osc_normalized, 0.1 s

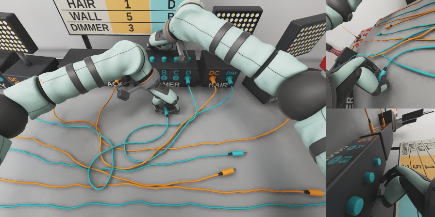R 752 5 886, 56 -15 -82, 27 96 1, 8, tips 14 24 90, 15 54 91, 5 36 63. L 542 -11 798, 0 0 -100, 22 98 0, 0, tips 21 -32 89, 15 -48 91, 5 -38 53. Base. Head 0 34. Camera 244 0 1202, 61 0 -79, 0 -100 0

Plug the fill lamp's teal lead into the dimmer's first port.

[0.000, 0.000, 0.000, 0.000, 0.000, 0.000, 0.82, 0.000, 0.000, 0.000, 0.000, 0.000, 0.000, 0.000, 0.000, 0.000, 0.004, 0.000, 0.002, 0.000, 0.000, 0.000, 0.99, 0.004, 0.011, 0.012, -0.003, -0.010, 0.014, 0.000, 0.000, 0.000, 0.000, 0.000, 0.000, 0.000, 0.000]
